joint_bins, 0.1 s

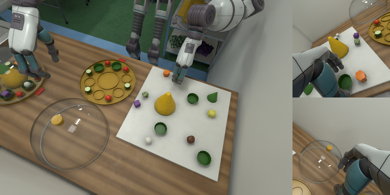R joints 89 28 -55 96 -140 88 -134, 839 -54 237, 0 0 -100, 100 9 0, 48, tips 21 24 153, 34 92 155, 9 92 154. L joints 18 55 -3 132 32 -76 41, 552 359 59, 0 -1 -100, -100 -9 0, 67, tips 21 -14 153, 34 -101 155, 9 -102 155. Torso joints 464. Base. Camera 1049 360 624, -47 -15 -87, -35 94 3

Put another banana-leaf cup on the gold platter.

128 128 128 128 128 128 128 103 128 128 128 128 128 128 128 128 128 128 128 128 128 128 128 128 143 128 128 128 128 128 128 128 128 128 128 128 128 128
